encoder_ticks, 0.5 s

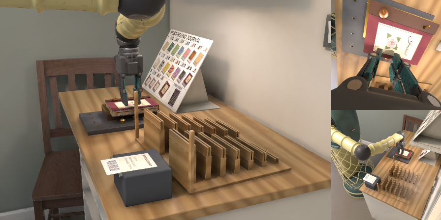R joints 88 5 75 96 86 75 -7, 608 236 99, 0 0 -100, 99 16 0, 30. Torso joints 737. Base. Camera 505 -993 463, 17 93 -31, 98 -18 0
3048,2101,2901,3144,3026,2902,1973,30,737,0,0,2048

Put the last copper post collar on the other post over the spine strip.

3051,2136,2894,3147,3031,2896,1927,30,737,0,0,2048
